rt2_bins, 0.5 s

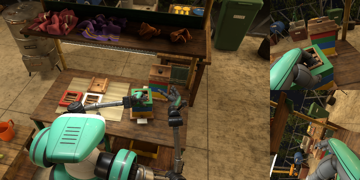R 524 -293 397, 63 77 10, 75 -56 -36, 96, tips 15 -12 123, 21 106 124, 4 106 125, -13 107 122, -28 104 102. L 575 -157 176, 25 -42 -88, -95 -26 -15, 19, tips 15 -27 124, 21 -63 125, 4 -59 126, -12 -55 122, -27 -57 109. Base. Camera -303 -376 1264, 65 21 -73, 31 -95 0

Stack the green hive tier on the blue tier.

0 128 128 128 128 128 128 0 128 128 128 128 128 128 128 128 128 128 128 128 128 128 128 128 129 127 129 129 130 243 128 128 128 128 128 128 128 129 127 128 128 128 128 128 128 128 128 128
